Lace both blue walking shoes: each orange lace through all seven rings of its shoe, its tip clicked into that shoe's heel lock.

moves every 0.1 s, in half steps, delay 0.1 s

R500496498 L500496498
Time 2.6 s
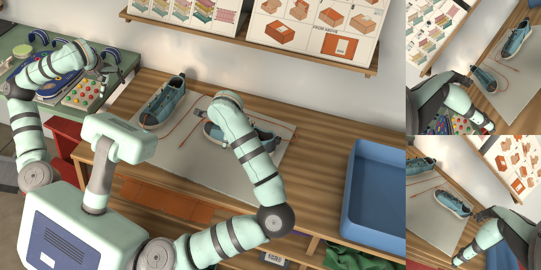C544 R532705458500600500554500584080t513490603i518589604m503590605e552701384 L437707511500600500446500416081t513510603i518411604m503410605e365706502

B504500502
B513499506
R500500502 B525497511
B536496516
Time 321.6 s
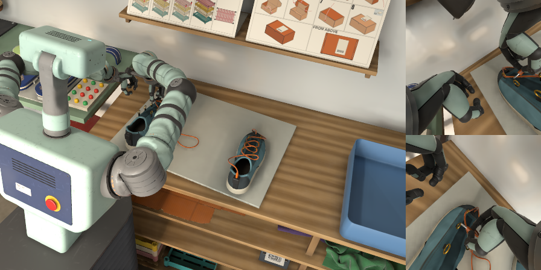C544 R468757555494594466556531577000t515532591i516546592m506538554e493690486 L444758569535593489457505410006t515474591i515447591m506463562e346707537

R506512501494494491500 L527506473498502484500
R504508499497498497500 L519502483500500490500
L508500492
hold
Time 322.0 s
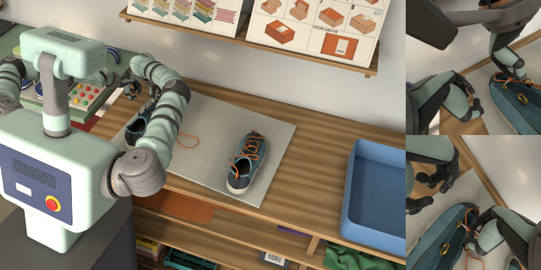C544 R469760555502592462554531578000t515532591i516546592m506538554e489693488 L448759565543589488457508410006t515474591i515447591m506463562e346712537

hold
R502498498
hold
hold
hold
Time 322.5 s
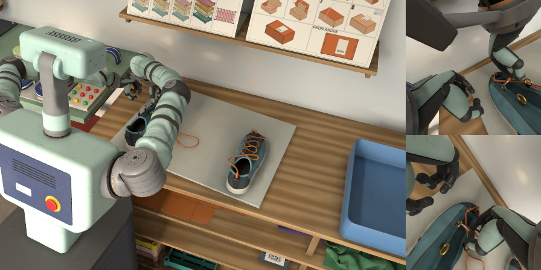C544 R469760555502592462554531578000t515532591i516546592m506538554e489693488 L448759565543589488457508410006t515474591i515447591m506463562e346712537

hold
hold
R503494495 L501496496
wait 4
R499504496501498506500 L510498492502500502500
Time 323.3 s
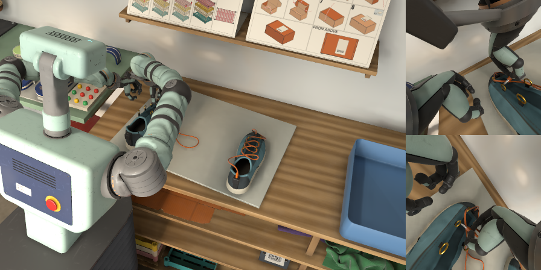C544 R469759555502592462554531578000t515532591i516546592m506538554e490693487 L448759565543589488457508410006t515474591i515447591m506463562e346712537

R497508495505494513500 L522498487503500503500
R495510495509496523500 L525500484503500505500
R494508499512498528500 L525500484504500507500
R494504501512500526500t503521485i505480484m500500499 L523498485504500507500
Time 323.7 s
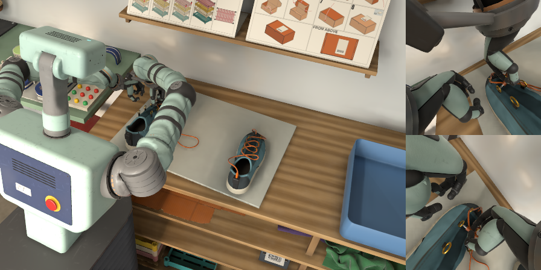C544 R468761554493594465549533580000t515532591i516545592m506538554e495694486 L452760563541590489457509410006t515474591i515447591m506463562e350713537

R494502499511500520500 L519498485503498505500
R495500497507500511500 L510500492
L503498495
hold
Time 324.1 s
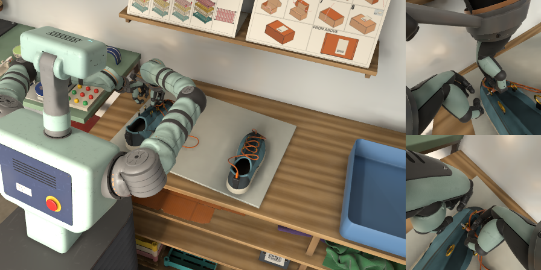C544 R466763555480594473544534583000t515532591i516545592m506538553e501696484 L456760561538592491457509410006t515474591i515447591m506463562e354714538

R502498498t503519487i505481486 L502496498
Rt502515490i504485489m500500499
Rt501511494i502488493
Ri502489493
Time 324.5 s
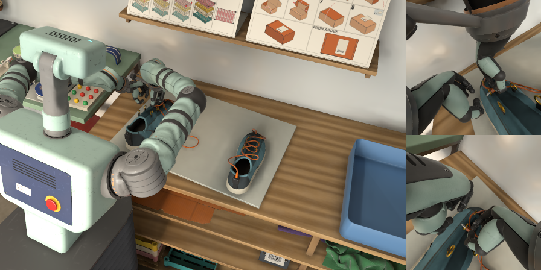C544 R466763555480594473544534583000t515532591i516545592m506538552e501696484 L456760561538592491457509410006t515474591i515447591m506463562e355714538

hold
hold
hold
hold
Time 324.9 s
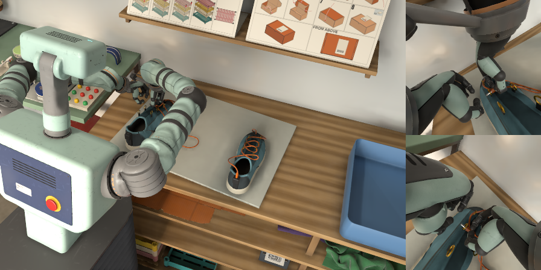C544 R466763555480594473544534583000t515531591i517545593m506538552e501696484 L456760561538592491457509410006t515474591i515447591m506463562e355714538

hold
hold
hold
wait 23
R500496498503502505500 L503498495500500502500
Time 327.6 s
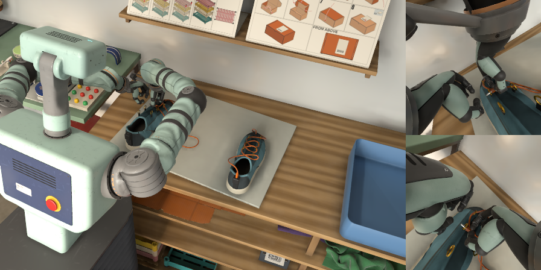C544 R466763555480594473544534583000t515532591i517545593m506538552e501696484 L456760561538592491457509410006t515474591i515447591m506463562e355714538

R500496498504502509500 L507500494
R498498498505500513500e511504493 L511502493500502502500
R496498499507500515500 L513504493503502503500
R496498499507500513500 L512504491503500503500
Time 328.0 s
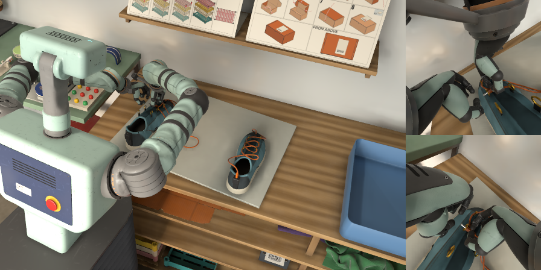C544 R466763556474593475543534584000t515532591i517545593m506538552e503696483 L457761560537593491456509410006t515474591i515447591m506463562e356714538

R496498499505500511500 L512504491501500504500
R496498499504500507500 L509504494500500502500
L505502497
L502500498
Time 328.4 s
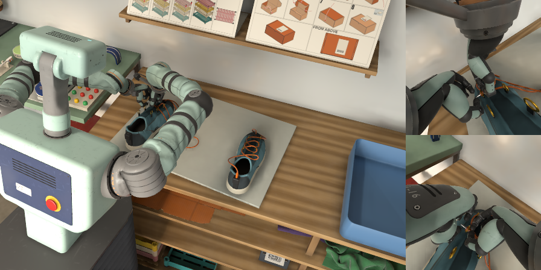C544 R464763556466592479540534585000t515532591i517545593m506538552e506698482 L460763559535594492456509411006t515474591i515447591m506463562e359715538

hold
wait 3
Lt500497499i500502500
Lt500495499i500505500
hold
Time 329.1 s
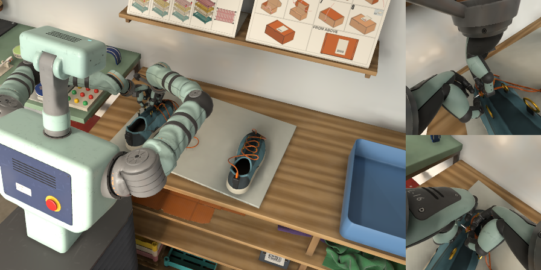C544 R464763556466592479540534585000t514532591i517545593m506538552e506698481 L460763559535593492456509411005t515473591i515447591m506463562e360715538

Lt500497500i500505500
Lt500498500i500505500
Lt500503500i501505500
Li501505500
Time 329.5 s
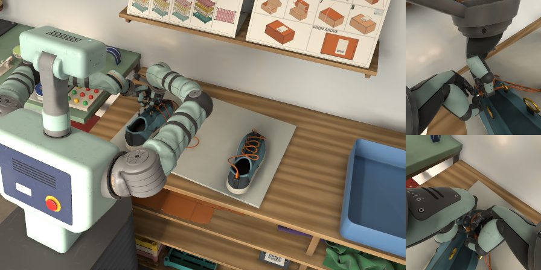C544 R464763556466592479540534585000t514532591i517545593m506538552e506698481 L460763559535593492456509411000t515470591i515453592m506463562e360715538

Lt500499499i500501499
Lt501493497i501504497m500500498
R502496498 Lt501490496i501506495m500500497
Lt501493498i501504498
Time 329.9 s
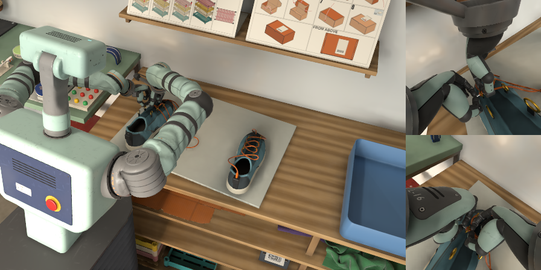C544 R464763556466592479540534585000t514532591i517545593m506538552e506698481 L460763559535593492456509411000t515470590i516457591m506463562e360715538

Lm500500497
hold
Li500505497m500500497
hold
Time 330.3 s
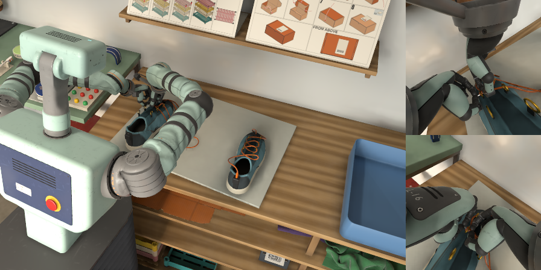C544 R464763556466592479540534585000t514532591i517545593m506538552e506698481 L460763559535593492456509411000t515468590i517457591m506463558e360715538

hold
Li501505497m500500498
hold
hold
Lm500500498
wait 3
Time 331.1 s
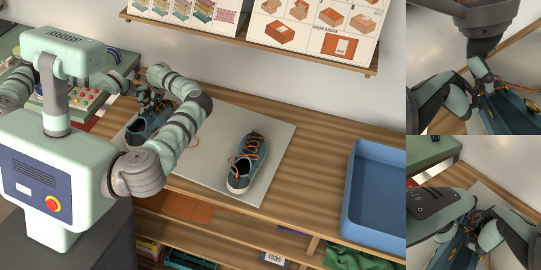C544 R464763556466592479540534585000t514532591i517545593m506538552e506698481 L460763559535593492456509411000t515468590i516457591m506463553e360715538

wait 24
Lt499494497m500499499
Lt500492495i502507495m500499500
Rt501510494i501490493m500500501 Lt501488492i503511492
Rt502509495
Rt501505497i500495496m500499504 L500498498t500489495i502510494
Rt501499499i500503498m500499507 Lt500493497i501507496m500500499
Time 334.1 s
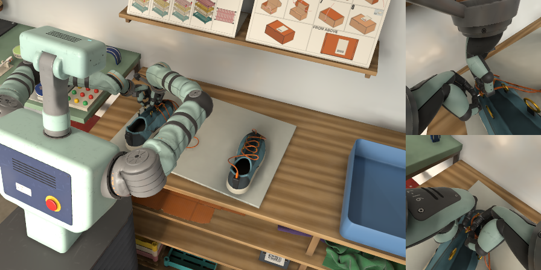C544 R464763556466592479540534585000t514531591i516545593m506538552e506698481 L460763559535594492456509411000t515468590i516457591m506462553e360715538

Rt500495500i499507499m500500506
Ri499507500m500500504
Lt502491495i498506496
Rm499500502 Lt503490495i499507496
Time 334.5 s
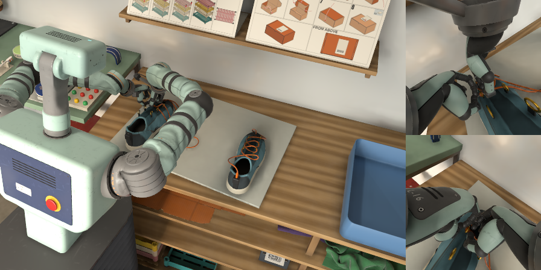C544 R464763556466592479540534585003t515528591i515551592m506537559e506698481 L460763559535593492456509410000t513466589i519460590m506462552e360716538

Rm499500503 Lt503488494i499509495m500500501
Rm500500502 Lt504487492i501511491
Lt505486491i503512490
Rm500500501 Lt505487492i502511491
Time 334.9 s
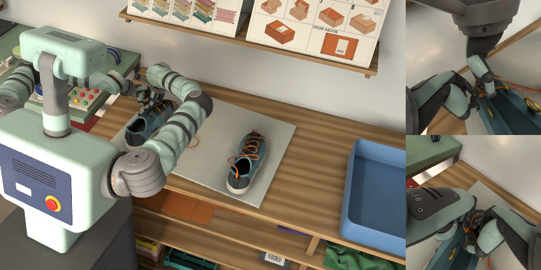C544 R464763556466592479540534585006t515526591i515553592m505537562e506698481 L460763559535593492456509411000t512465590i517459591m506462553e360716538

Ri500499500 L498498498t505488494i502510493m500500499
L496498499t504493496i502506496m500500498
R503498495 L494496499t503498498i501501498
R505496495 L492496502t503500499i501499499m500500501
